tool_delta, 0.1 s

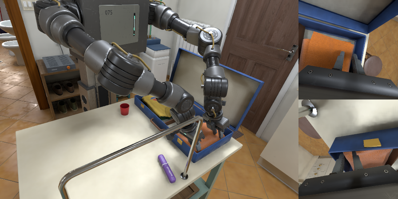R 247 573 531, 45 89 3, -50 22 83, 25. L 378 573 616, 40 91 7, 53 -17 -83, 25. Base. Camera 624, 4 54 84, 100 -7 0

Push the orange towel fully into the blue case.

R499498473501499500500 L504503478500499500500 B500500500
